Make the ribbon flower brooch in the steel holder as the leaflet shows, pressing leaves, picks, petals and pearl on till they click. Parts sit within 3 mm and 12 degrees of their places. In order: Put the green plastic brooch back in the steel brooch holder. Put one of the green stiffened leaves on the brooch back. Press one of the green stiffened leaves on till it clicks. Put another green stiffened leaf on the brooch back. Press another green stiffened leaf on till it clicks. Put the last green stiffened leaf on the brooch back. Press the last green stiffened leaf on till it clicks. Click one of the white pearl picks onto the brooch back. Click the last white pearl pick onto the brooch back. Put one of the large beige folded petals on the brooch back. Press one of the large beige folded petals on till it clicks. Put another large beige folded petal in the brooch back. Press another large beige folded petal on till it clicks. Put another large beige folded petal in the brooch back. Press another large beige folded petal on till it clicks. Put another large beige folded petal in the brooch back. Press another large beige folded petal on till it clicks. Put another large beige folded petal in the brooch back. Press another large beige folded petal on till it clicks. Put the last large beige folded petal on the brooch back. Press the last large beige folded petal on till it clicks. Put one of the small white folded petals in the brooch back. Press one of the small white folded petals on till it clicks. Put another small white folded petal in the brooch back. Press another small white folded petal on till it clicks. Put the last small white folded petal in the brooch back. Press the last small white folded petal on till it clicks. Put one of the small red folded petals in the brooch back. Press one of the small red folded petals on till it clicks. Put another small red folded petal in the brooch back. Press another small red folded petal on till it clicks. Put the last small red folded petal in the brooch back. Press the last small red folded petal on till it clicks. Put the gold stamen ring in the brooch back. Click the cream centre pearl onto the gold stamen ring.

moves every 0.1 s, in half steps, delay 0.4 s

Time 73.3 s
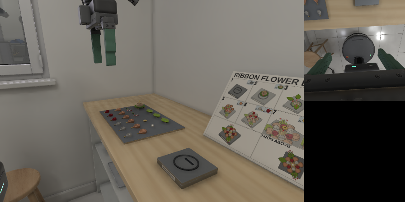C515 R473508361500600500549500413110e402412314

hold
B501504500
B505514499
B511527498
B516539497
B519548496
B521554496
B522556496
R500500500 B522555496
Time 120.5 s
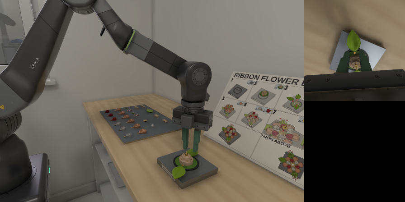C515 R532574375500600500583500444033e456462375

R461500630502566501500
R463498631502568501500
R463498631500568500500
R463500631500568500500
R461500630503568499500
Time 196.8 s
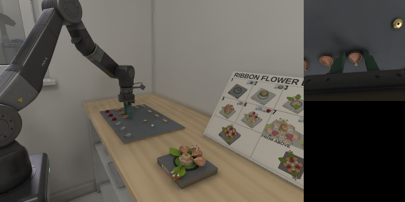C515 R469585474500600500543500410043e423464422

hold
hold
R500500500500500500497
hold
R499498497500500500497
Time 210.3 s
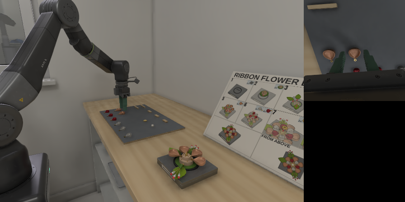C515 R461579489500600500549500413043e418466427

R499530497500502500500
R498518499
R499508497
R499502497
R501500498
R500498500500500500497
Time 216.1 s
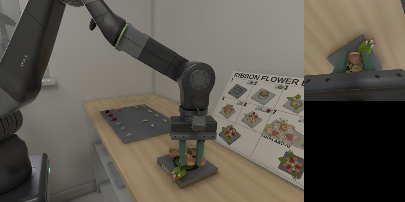C515 R527575354500600500400500500032e454460365

hold
R497504501
R496510500
R497510501
R497508501
R497506501
R497506501
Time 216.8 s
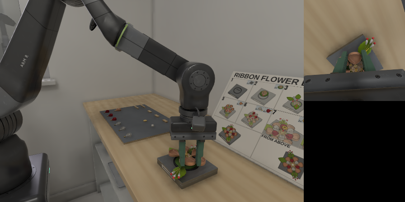C515 R527576355500600500400500500032e454460366

hold
hold
hold
R497498501500502500505
hold
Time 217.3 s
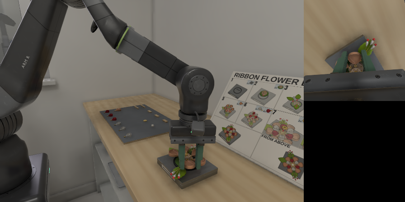C515 R527578355500600500400500500032e456461366

hold
hold
hold
hold
R498492499
R497478501
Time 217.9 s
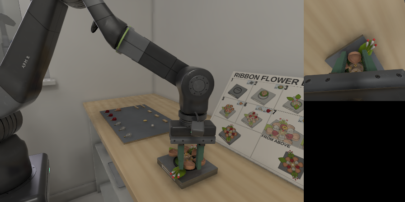C515 R527578355500600500400500501037e456461366

R497476505487500499500
R498486515461500501500
R498496524442498501479
R499496527437498501500
R500494521450500499469
R500496509476500498500
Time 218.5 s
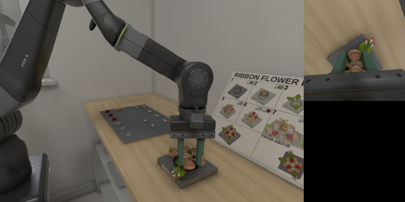C515 R527575355500600492400500501037e454460367

hold
hold
hold
hold
R497504501
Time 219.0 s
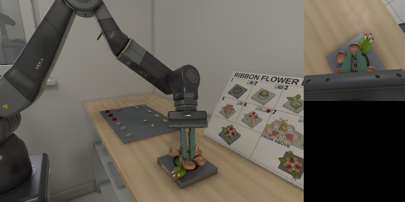C515 R527574360500589454400500501002e456463381

R497512501
R498516499
R498514499
R498512499
R497514501
R497516501
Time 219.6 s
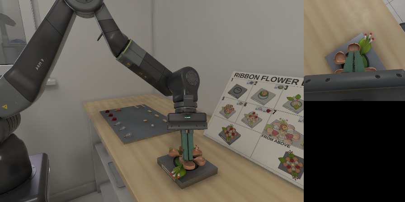C515 R527576360500589454400500501002e457464381

hold
hold
R497490501502500501540
R497466501502500501540
R495452504502498501540
R489456515502496501535
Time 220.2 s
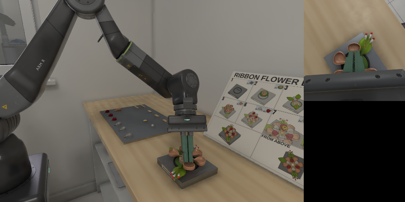C515 R527577360500589454400501500002e458465381

R477474544503488499500
R464490576505478498500
R451498599507466499500
R446500612510456503500
R442500619511452504500
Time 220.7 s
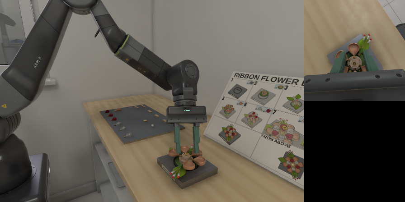C515 R526570361500589455400500499042e454461381

R442500619511450504500
R442500619511450504500
R442500619512450507500
R440500618511448509500
R440500618511448509500
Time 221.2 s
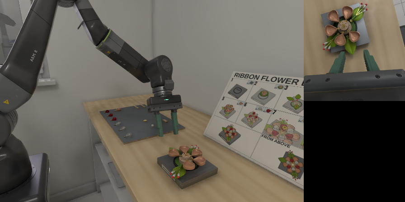C515 R514569388513592464406500466043e440454389

R439500619508448509500
R439500619507450511500
R437500618507450511500
R438500617507448511500
R438500617505448512500
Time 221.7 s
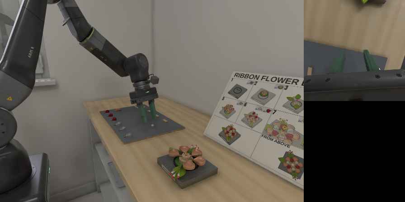C515 R499569417521596479429500430043e427451396

R438500617504450514500
R437500618504448514500
R437500616502448513500
R437498616500448512500
R437500616499450513500
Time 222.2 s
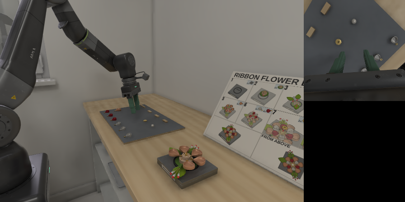C515 R483569449518598494470500405043e419453406

R437502614499454513500
R441508607499460511500
R453526586499470506500
R466544559500480504500
R482544531501490503500
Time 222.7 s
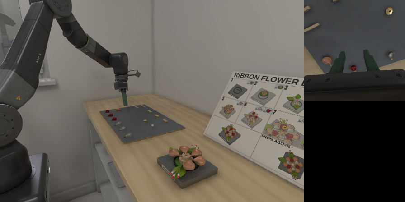C515 R464569484506600501522499402043e415460420

R495532509
R498516499
R499504497502500501500
hold
hold
